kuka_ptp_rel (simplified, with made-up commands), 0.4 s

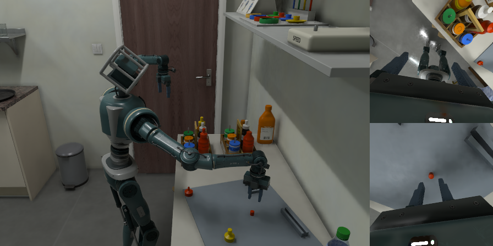R joints 47 67 -28 46 64 -94 -63, 404 -682 108, 0 0 -100, 53 -85 0, 36. L joints 135 36 -96 109 131 -98 74, 334 114 407, 0 0 -100, 0 -100 0, 110. Torso joints 492. Base. Camera -416 -1477 982, 45 80 -41, 87 -50 -1

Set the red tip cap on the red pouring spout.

R: PTP_REL {A1 -3.40, A2 -2.16, A3 0.26, A4 -2.89, A5 0.34, A6 5.17, A7 -1.10}
